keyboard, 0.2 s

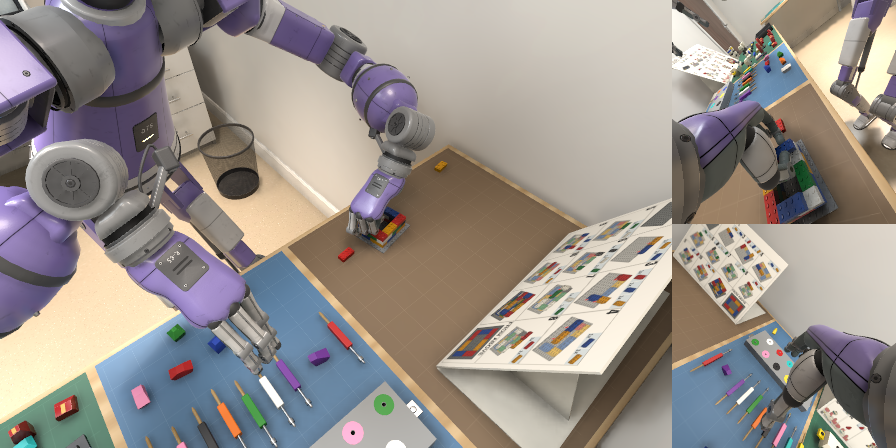R -140 430 231, 0 100 0, 85 0 -52, 96, tips 15 -12 123, 21 106 124, 4 106 125, -13 107 122. L 43 633 545, 3 100 -3, 68 0 73, 4, tips 18 -33 106, 19 -59 108, 7 -45 63, -10 -43 55. Base. Camera 655, -3 75 67, 100 4 0

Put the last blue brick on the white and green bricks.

L> r2 x4
